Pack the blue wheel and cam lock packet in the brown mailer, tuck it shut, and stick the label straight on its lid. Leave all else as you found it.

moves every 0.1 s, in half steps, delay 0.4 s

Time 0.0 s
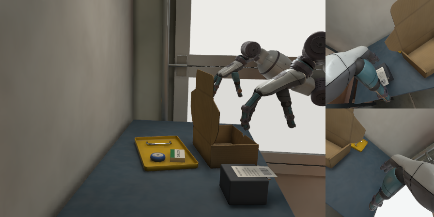C513 R584570647500600500400500493119t521486652i530630654m506630655e710567657 L584564483500600500600500508119t521513652i530370654m506370654e695567433

hold
B503502499
B510507498
B521514496
B532520495
B540526493
B547530491
B551533490
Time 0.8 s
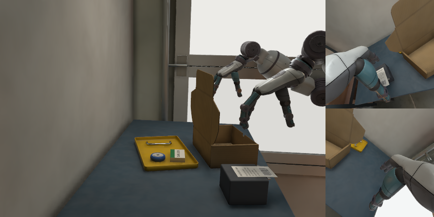C513 R582569647499600500400499493119t521486652i530630654m506630655e709567656 L582563482500600499600500508119t521513652i530370654m506370654e694567432

B553534490
B552534491
B550533491
B545530492
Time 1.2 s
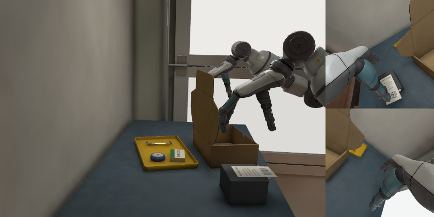C513 R567570637500600500400500495119t521486652i530630654m506630655e696567646 L563564473500600499600500505119t521514652i530370654m506370654e676567422

B538525493
B530519494
B520512496
B509506498
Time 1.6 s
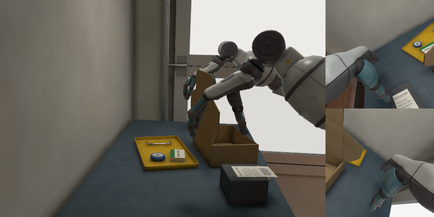C513 R549570626500600500400500498119t521486652i530630654m506630655e678567631 L541565462501600500600500503119t521514652i530370654m506370654e652567408

hold
hold
hold
hold
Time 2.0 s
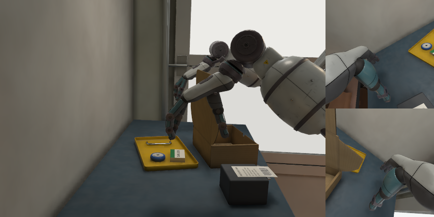C513 R539570621500600501400500500119t521486652i530630654m506630655e667567623 L528565457501600500600499501119t521513652i530370654m506370654e637567401

hold
hold
hold
hold
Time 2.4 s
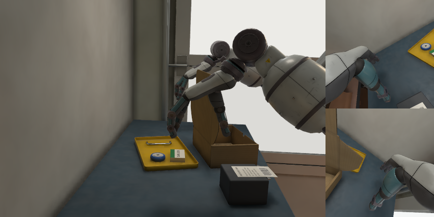C513 R540569622500600500400500500119t521486652i530630654m506630655e666567623 L530564458500600499600500501119t521514652i530370654m506370654e637567400

Le496492489
Le491474461
L498500500e486454437
Le484444430
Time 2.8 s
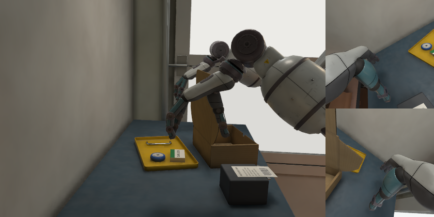C513 R540570621500600500400500500119t521486652i530630654m506630655e666567623 L529564457500600500600500501119t521514652i530370654m506370654e636567400

L502498500e483442434
L501502502e484442439
Le483438442
L500498502e482436446
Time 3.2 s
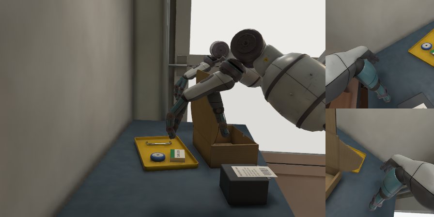C513 R540569622500600500400500500119t521486652i530630654m506630655e666567623 L529564457500600499600500501119t521514652i530370654m506370654e635562393

Le483436451
Le482436455
Le483434459
Le484434463
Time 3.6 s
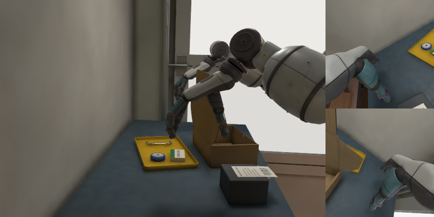C513 R540569622500600500400500500119t521486652i530630654m506630655e666567623 L529564457500600499600500501119t521514652i530370654m506370654e631550380

Le483434467
L502500500e482436471
Le483440475
hold
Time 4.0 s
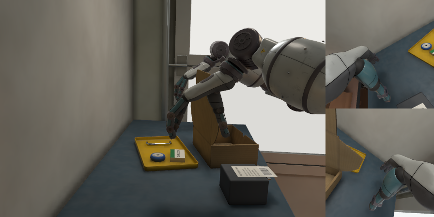C513 R540569621500600500400500500119t521486652i530630654m506630655e666567623 L529564457500600499600500501119t521514652i530370654m506370654e627536370

hold
Le498494500
hold
hold
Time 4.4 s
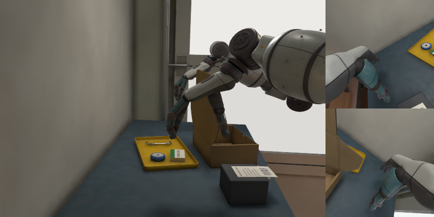C513 R540570621500600500400500500119t521486652i530630654m506630655e666567623 L529564457500600499600500501119t521514652i530370654m506370654e624523364

L494514525500516498500t500499500i500501500m500501500
L485524554500532498500t500496501i500504501m500504500
L479532581500546500500i500505501m500505500
L475536597502556500500t500496501i500503501m500501500
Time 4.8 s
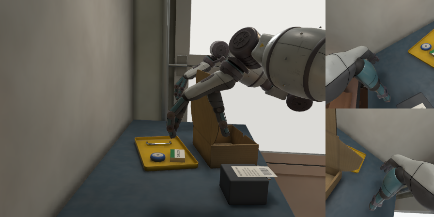C513 R540569622500600500400500500119t521486652i530630654m506630655e666567623 L529564457500600499600500501119t521514652i530370654m506370654e623520363

L473540605502560500500t500493502i500504501m500500501e457508551
L475540605502560500500t500498500i500501500m500502500e452504556
L477538606503560503500e452506565
L481542606504560501500
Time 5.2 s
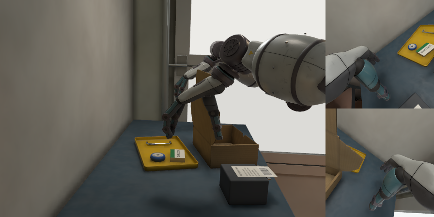C513 R540569621500600500400500500119t521486652i530630654m506630655e666567623 L526569470501600499597499476116t522510653i530375655m506374654e619522368

L485538607504560501500
L489540608502562500500
L490540609502562500500
L494540610504560501500
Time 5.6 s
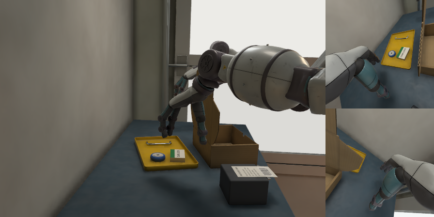C513 R540570621500600500400500500119t521486652i530630654m506630655e666567623 L521578492501600499577499436111t522507653i530377655m506375655e609524380

L499542609504560501500
L500540605501558502500e463510621
L497532590501550502500e469502614
L498524569500538502500
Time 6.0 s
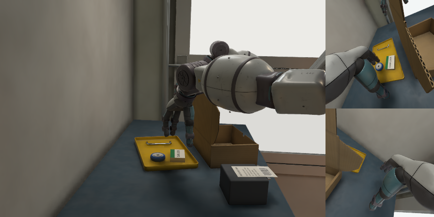C513 R540569621500600501400500500119t521486652i530630654m506630655e666567623 L519587514501600499542499409111t522508653i530376655m506376654e599526399

L499514537500522500500
L501504513
hold
hold
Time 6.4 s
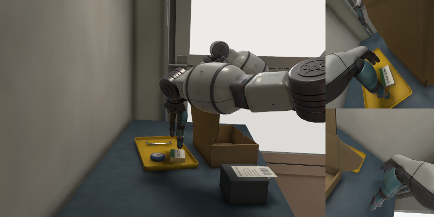C513 R540570622500600500400500500119t521486652i530630654m506630655e666567623 L518595535501600500503500400111t522508653i530376655m506376654e591528424

L499520496501498502500
L499542496
L499560494500498502500
L499558498t500497500i500501500m500502500
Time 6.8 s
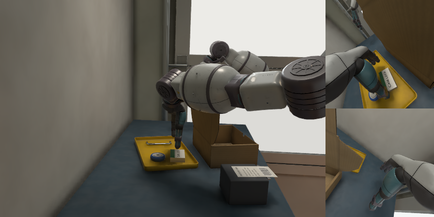C513 R540569621500600500400500500119t521486652i530630654m506630655e666567623 L518596538501600500497500400111t522508653i530376655m506376654e590528432

L500546498t500493500i500505500m500505500
L500528500t500490500i500508500m500508500
Lt500490500i500510500m500510500
L500504500t499490500i500510500m500511500
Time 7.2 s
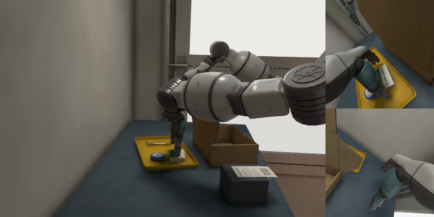C513 R540570622500600500400500500119t521486652i530630654m506630655e666567623 L518605537500600500498500400111t522508653i530376655m506376654e592532432

Lt499489500i500510500m500511500
Lt500498500i500499500m500501500
Lt501494501i500501500
Lt501489501i500503501m500501500
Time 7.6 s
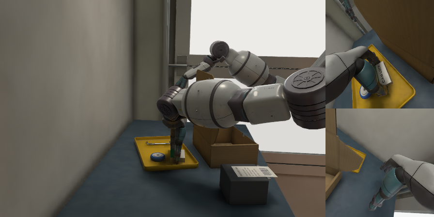C513 R540569622500600500400500500119t521486652i530630654m506630655e666567623 L518610537500600500498500400091t522497653i530386655m506385654e593535435

L500496500t501486501i500507501m500504500
L500478500t500488500
L500454498i500508500e489476479
L500426490
L504416476500498500500
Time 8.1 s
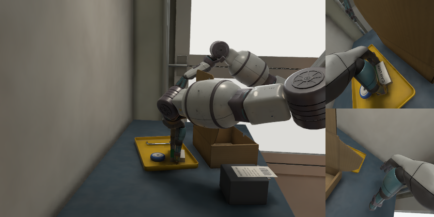C513 R540570621500600500400500500119t521486652i530630654m506630655e666567623 L518610537500600500498500400086t522493653i530387655m506387655e593535434

L508430442500496500500
L512452408500494498500
L511470385500492498500e526488393
L512478382500492498500e531486394
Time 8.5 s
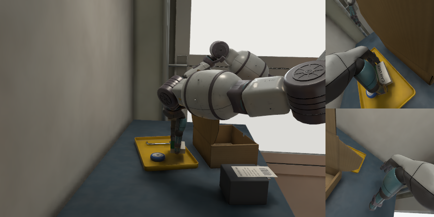C513 R540570622500600500400500500119t521486652i530630654m506630655e666567623 L518599536499600500498500400084t521493653i530389655m506388655e591531430

L514482382500492498500e537488398
L520484383500492498500e543490399
L531484386500490498500e551488399
L544482391500490498500e557486399
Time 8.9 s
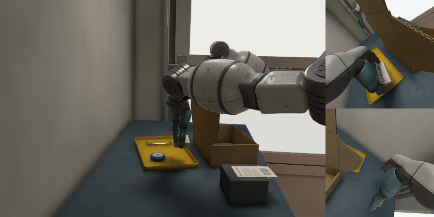C513 R540570621500600500400500500119t521486652i530630654m506630655e666567623 L520589516499600500504500400084t521493653i530389655m506388655e594527412

L564484404499490498500
L582490417499490498500
L596490434500490500500
L605490447500492500500
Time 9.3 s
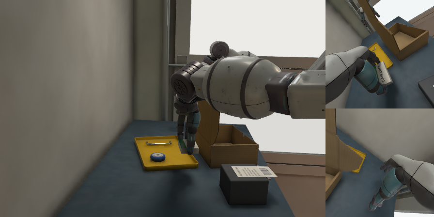C513 R540569622500600500400500500119t521486652i530630654m506630655e666567623 L526585492499600501510501401084t521493653i530389655m506388655e604525389

L614496463499492498500e573480425
L615496476499490498500
L610496504500488498500
L600498536501488496500
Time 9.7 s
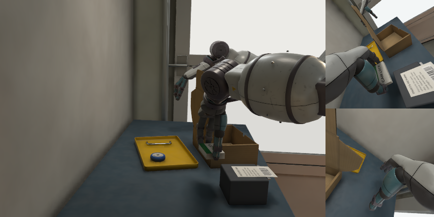C513 R540569621500600500400500500119t521486652i530630654m506630655e666567623 L544583476498600500518501402084t521493653i530389655m506388655e619522368

L569498574501488496500
L533500603500488498500
L503500618500490498500
L488500620500492500500e428544588
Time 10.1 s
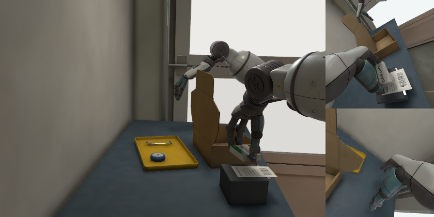C513 R540569621500600500400500500119t521486652i530630654m506630655e666567623 L567582473499600500526500403084t521493653i530389655m506388655e634519354

L480500619500492500500
L480500619500492500500
L482500617500492500500
L482500617500492502500
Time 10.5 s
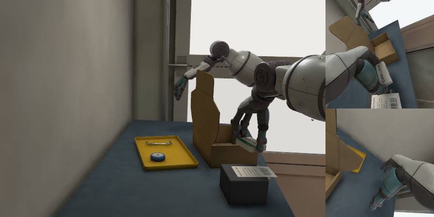C513 R540570622500600500400500500119t521486652i530630654m506630655e666567623 L573582495500600500534500406084t521493653i530389655m506388655e628527363

L482500619501492502500
L482500619501492502500
L482500619500492500500e459518612
L481500615500492500500e463512610
